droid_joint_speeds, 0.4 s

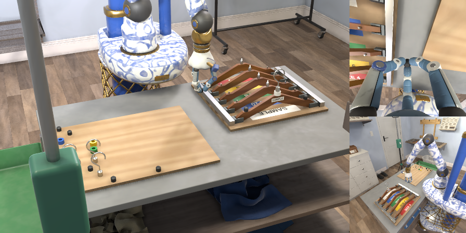R joints -21 23 0 125 -1 32 132, 401 130 106, -1 -1 -100, -35 -94 1, 11, tips 0 -14 146, 11 6 146, -12 7 146. Torso joints 480. Base. Camera 1868 -476 921, -82 28 -51, 33 94 -2

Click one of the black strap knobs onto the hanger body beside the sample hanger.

[-0.38, 0.12, 0.16, -0.44, -0.08, 0.31, 0.40, 1.00, 0.000, 0.000, 0.000, 0.000, 0.000, 0.000, 0.000, 0.000, 0.000, 0.000, 0.000, 0.000, 0.000]
